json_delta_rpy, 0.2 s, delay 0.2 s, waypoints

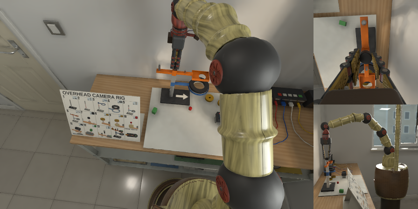R 635 349 1150, 0 0 -100, 97 26 0, 30. Camera 42 221 1729, 48 19 -86, 36 -93 0

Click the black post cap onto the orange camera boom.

{"arm": {"position": {"x": 0.3, "y": -0.9, "z": -19.9}, "rotation": {"roll": 0.4, "pitch": 0.1, "yaw": 0.2}, "grip": 0.14}}
